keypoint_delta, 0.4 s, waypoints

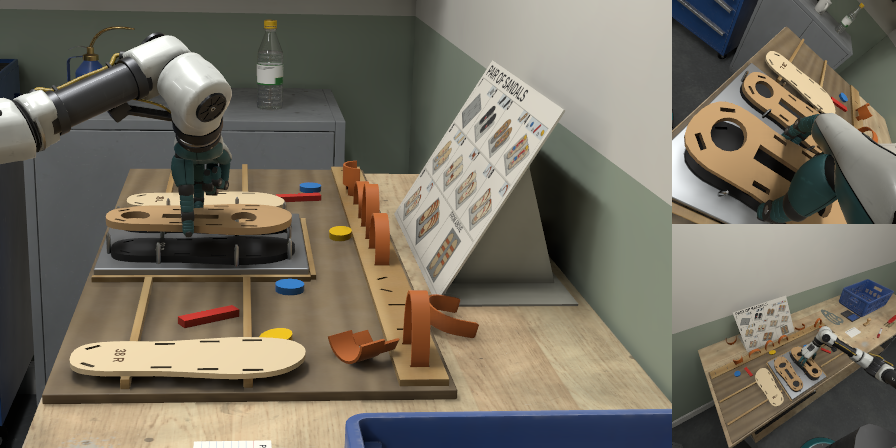R -191 443 1498, 0 100 0, -7 0 100, 79, tips 15 0 125, 24 94 126, 6 96 125, -10 43 56, -22 42 51. Base. Camera 525, 1 29 96, 100 -3 0

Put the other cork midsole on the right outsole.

R501504500500499514502500484t501529499i499486501m500485499r500499500l501500500 B500500500
